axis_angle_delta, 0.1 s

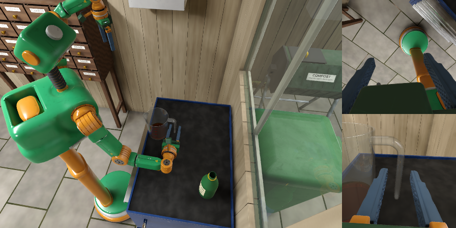R 426 -245 80, 72 68 -14, 69 -73 -4, 36. L 337 181 387, 0 0 -100, 0 -100 0, 80. Camera 64 -731 976, 35 50 -79, 81 -59 -1

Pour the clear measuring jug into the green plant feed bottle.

right position: 0.8 0.7 -0.2; rotation: 0.06 -0.14 -0.99 0.2
left position: 0.0 0.0 0.0; rotation: -0.87 -0.50 0.05 0.1
